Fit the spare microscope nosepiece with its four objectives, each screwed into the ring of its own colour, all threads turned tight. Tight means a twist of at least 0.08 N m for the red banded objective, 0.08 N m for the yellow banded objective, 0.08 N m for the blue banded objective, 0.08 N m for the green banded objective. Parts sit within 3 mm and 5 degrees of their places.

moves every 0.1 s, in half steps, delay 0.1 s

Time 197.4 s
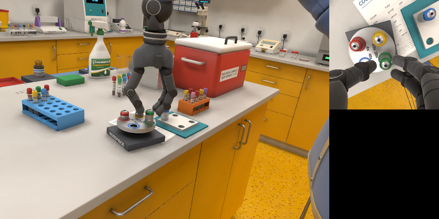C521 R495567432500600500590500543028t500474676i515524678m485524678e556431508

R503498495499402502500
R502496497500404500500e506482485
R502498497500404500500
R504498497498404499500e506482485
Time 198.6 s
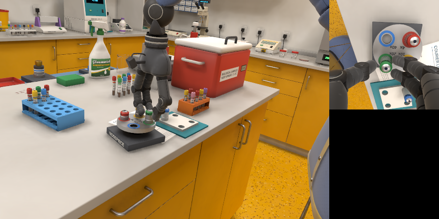C521 R496570432500600500439500580028t500474676i515524678m485524678e558421498

Rt500501500i500499500m500499500
R501500498t500504500i500495500m500496500
R501502498
Rt500504500i500495500m500496500
R502500497500504500500t500504500i500495500m500496500
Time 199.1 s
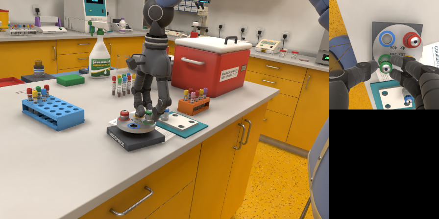C521 R496570432500600500439500580021t500477676i515521678m485521678e558421498

R502498497500510500500t500504500i500495500m500496500
R502498497500522500500t500504500i500500499m500496500
R500498496500538500500t500504500i500501499m500501500
R500498496500564500500t500503499i500496499m500498499e493516512
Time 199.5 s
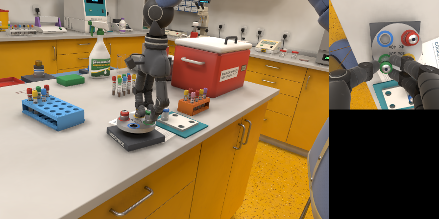C521 R496570431500600500450500586016t500481677i515519678m485519678e557422499

R499498497502586501500t500507497i500490498m500493498
R497498496502596501500t500512495i500486496m500487496
R497498496502598501500t500513494i500486495m500488496e492526523
R499498497500598500500t500514494i500486495e493522517
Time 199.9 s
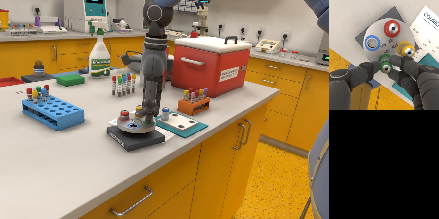C521 R495570431500600500511500599013t500482676i515518678m485517678e556426503

R499498497500598500500
R499498497500598500500
R500498500502598501500e493524517
R500498500503598499500
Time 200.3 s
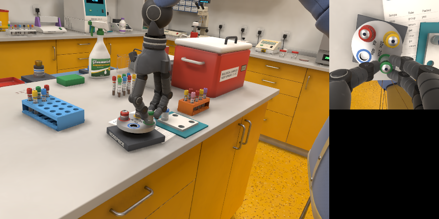C521 R495570432500600500574500567012t500482676i515517678m485516677e555431507

R501498498501596498500e495524518
R501498498500598500500
R503498499502598501500e496522519
R503498499502598501500
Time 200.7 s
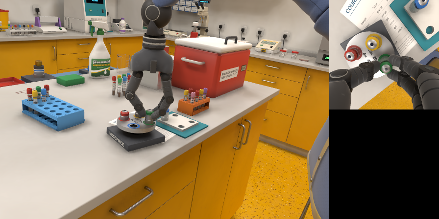C521 R495570432500600500600500501012t500482676i515517678m485516677e554435510

R503498499500598500500e496522519
R504498497500598500500
R505498498500598500500
R505498498501598498500e496524516
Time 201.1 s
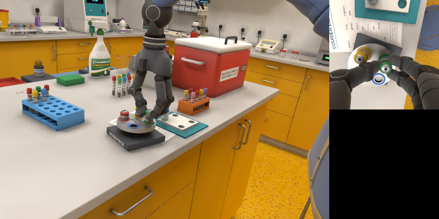C521 R495570433500600500575500434012t500482676i515517678m485516677e553439513

R504498497501596498500
R505498496503598499500e494520510
R506498497502596501500
R506498494502598501500e497520514
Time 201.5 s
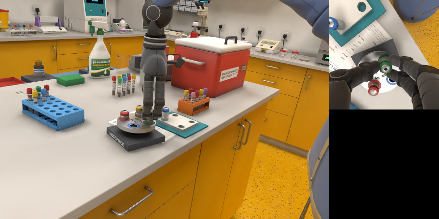C521 R495570433500600500512500401012t500482676i515517678m485516677e552444516

R506498494500598500500e498520512
R506496494500596500500e496520511
R506496494500596500500e496522511
R504498493501598498500e494522510
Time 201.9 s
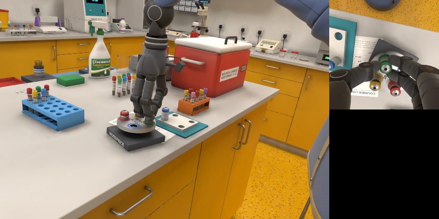C521 R496570433499600500443500418012t500482676i515517678m485516677e551447518

R505496491501598498500e494522510
R504496493502594501500e495520509
R501498494502584501500t500513494i500494497e495518509
R500498496500574500500t500515494i500495498m500486495
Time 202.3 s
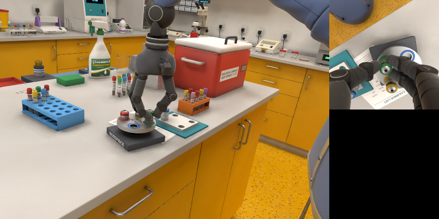C521 R496570432500600501404500474011t500482676i515512677m485520678e550451520

R500496500500550500500m500484494
R500496500500522500500i500498499m500483494
hold
hold
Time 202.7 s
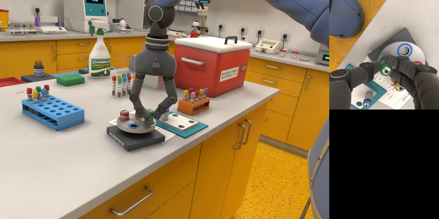C521 R496571431500600500400500503010t500483676i515510676m485521678e549454520

R499494502t500509496i500499499m500488496
R499492502500498500500t500502499i500499500m500497499
R501486503500486500500t500499500i500501500m500501500e508490502
R501482503500468500500t500498500i500503500m500502500e512482500
R501482503500440500500t500497500i500503500m500503500e513480498
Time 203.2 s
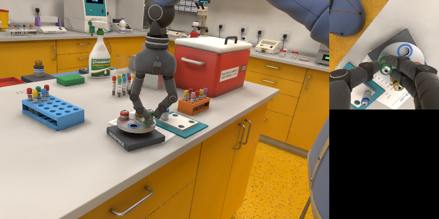C521 R496570432500600500400500495013t500482676i515512677m485522679e550453520

R501484503500414500500t500495500i500506499m500505500e511482497
R499492502500410500500t500493500i500509499e506486497
R498500499500418500500t500495501i500510500m500500499e504490497
R498508499500430500500i500507501
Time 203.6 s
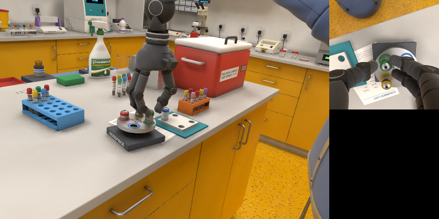C521 R496568433500600500420500440025t500476676i515520677m485526679e552448519

R501510498500442500500i500503501
R501508498500462500500i500500501m500499500
hold
hold
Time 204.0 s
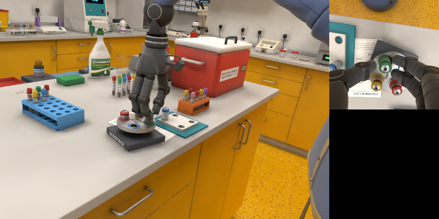C521 R496570433500600500446500416028t500474677i515525678m485525678e551448519

hold
R502500497t500506500i500495500m500495500
hold
R501502498t500506500i500494500m500495500
Rt500506500i500494500m500495500
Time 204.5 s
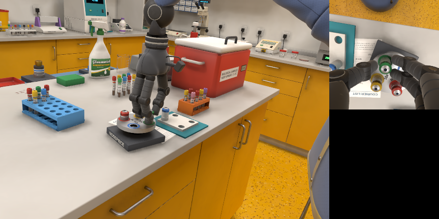C521 R496570433500600500446500416021t500478677i515522678m485522678e551448519

R500500496500504500500t500501500i500494500m500495500
R500498496500510500500i500494500m500501500
R502498497500522500500t500505498i500498499m500498499e501502503
R502498497500538500500t500512495i500495497m500494497
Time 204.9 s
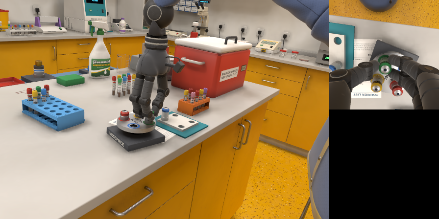C521 R496570433500600500443500418016t500479677i515516679m485519679e551449519

R502498497502564501500t500515495i500494497m500491497
R503498495502586501500t500515495i500493497m500490497e495518509
R501496494502596501500t500515494i500492497m500489496
R498498495500598500500t500515494m500486495e497518510
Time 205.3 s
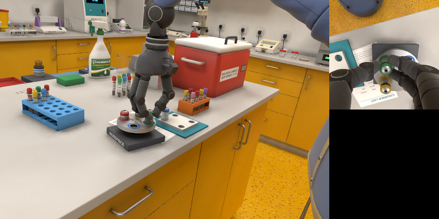C521 R496571433500600500413500450012t500483676i515514677m485520678e550451519

R499498497500582500500m500484494
R500496500500542500500i500498499m500483494
R499496502500514500500t500514494
hold
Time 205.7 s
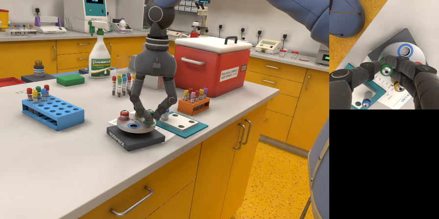C521 R497571431500600500400500501009t500484676i515509676m485521678e549453520

hold
R499494502t500508497i500501500m500490497
R499490502502498501500t500501500i500501500m500499500
R499486502502486501500t500499500m500501500
R498482503500468500500t500497500i500503500m500502500
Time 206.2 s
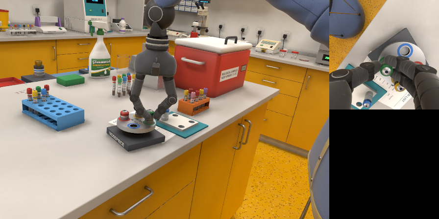C521 R497571431500600500400500501010t500483677i515509676m485522679e549453520

R500480504500440500500t500497499i500504499m500503499e513482501
R500482504500416500500t500493500i500510500m500506500e513478498
R499488502500406500500t500493499i500511500m500503499e509480496
R498494499500402500500t500495500i500511501m500499500e506484497
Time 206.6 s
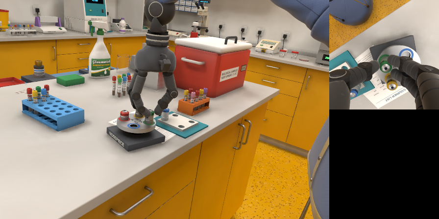C521 R496568432500600500408500461019t500479676i515516677m485525678e551449520

R498498499500402500500i500506501
R498498499500402500500i500501501m500498500e506486494
R498498499500404500500
R501500498500414500500e503488495
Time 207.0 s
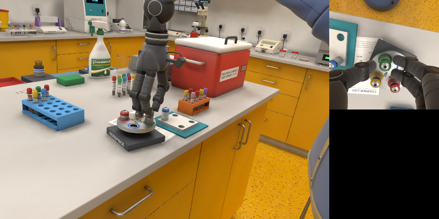C521 R496568433500600500457500410029t500474676i515526678m485525678e552446518

R501504498500424500500
R499510497500436500500e499498497
R499512497500448500500e497500496
R499506497500472500500
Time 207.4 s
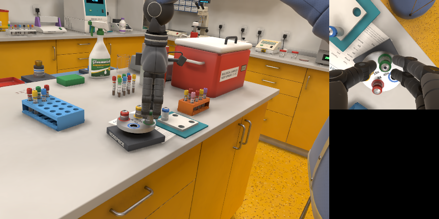C521 R495569433500600500514500401028t500474676i515524678m485525678e552443516

R502498497
hold
R502498497500500500500
hold
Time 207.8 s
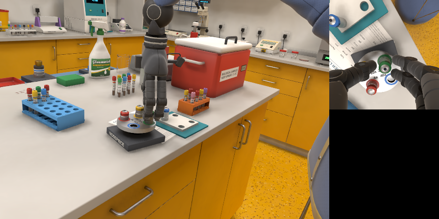C521 R495570433500600500526500403028t500474676i515524678m485525678e552443516

R499498497
Rt500504500i500495500m500495500
R501498498
R502500497t500504500i500495500m500495500
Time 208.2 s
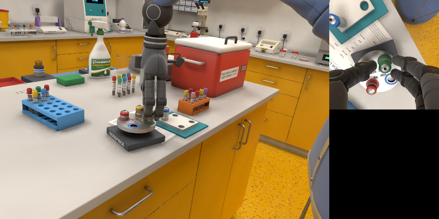C521 R495570433500600500526500404025t500476676i515523678m485523678e552443516

R502502497t500504500i500495500m500494500
Rt500504500i500495500m500495500
R501500498500504500500t500499500i500495500m500494500
R501498498500512500500i500495500m500499500
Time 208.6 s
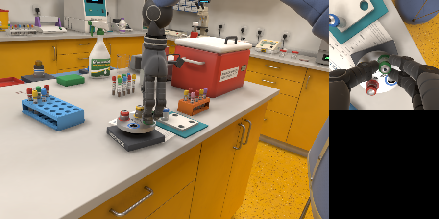C521 R495571433500600500526500403016t500479677i515517678m485517679e552444516

R502498497500524500500t500504499i500497499m500496499
R504498497500540500500t500511497i500493497m500492497
R503498499502568501500t500515495i500491496m500489496e500514509
R504498497502588501500t500511496i500494497m500491496
